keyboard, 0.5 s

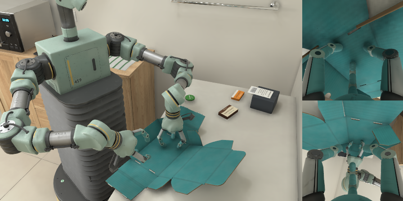R -49 715 731, 56 70 44, -48 -17 86, 56, tips 0 -36 147, 31 18 146, -31 18 146. L 71 831 890, 0 100 0, 76 0 -65, 56, tips 0 37 147, 31 -18 147, -31 -18 147. Base. Camera 848, -2 56 83, 100 3 0

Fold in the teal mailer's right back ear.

R> d1 f4 s42 i13 e14 j8 x1 L> z2 thumb 0 -1 -1
